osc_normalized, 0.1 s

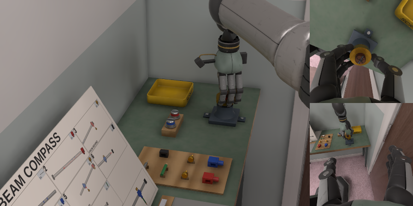R 464 -298 296, 65 58 -50, 68 -74 2, 126, tips 0 -75 145, 23 74 147, 0 74 147, -23 74 147. L 658 50 74, 0 1 -100, 96 -29 0, 49, tips 0 32 145, 23 -27 147, 0 -35 147, -23 -24 145. Base. Camera -457 796 778, 80 -37 -48, -43 -90 -2

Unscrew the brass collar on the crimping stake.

[0.000, 0.000, 0.000, 0.000, 0.000, 0.000, -1.00, 0.000, 0.000, 0.000, 0.000, 0.000, 0.000, 0.000, 0.000, 0.000, 0.000, 0.000, 0.000, -0.004, 0.005, 0.003, -0.002, -0.007, 0.341, 0.47, 0.000, 0.000, 0.000, 0.000, -0.011, 0.002, 0.000, -0.011, 0.001, 0.000, 0.000, 0.000, 0.000, 0.000, 0.000]
